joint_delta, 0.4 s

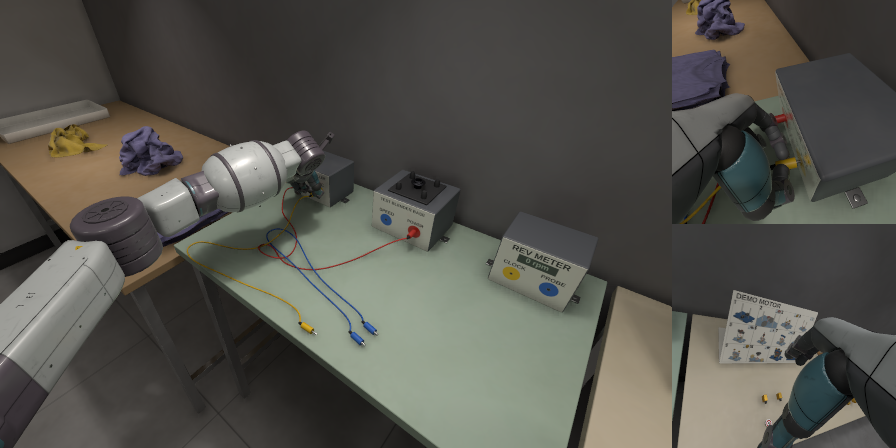R joints 154 57 -80 100 75 -111 68, 714 -366 1270, 0 0 -100, 82 -57 0, 119, tips 21 -14 152, 30 130 154, 6 130 155. L joints 123 45 -85 54 55 -78 113, 1007 566 905, 40 -15 -90, 1 -99 17, 0, tips 23 -43 133, 31 -70 137, 9 -56 79. Torso joints 309. Base. Camera 340 -85 1485, 61 51 -60, 63 -77 -1

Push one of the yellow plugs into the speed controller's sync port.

R499500499499500501500500t500500500 L507481485471510512494500t505478487i502523484m500500500 B500500500
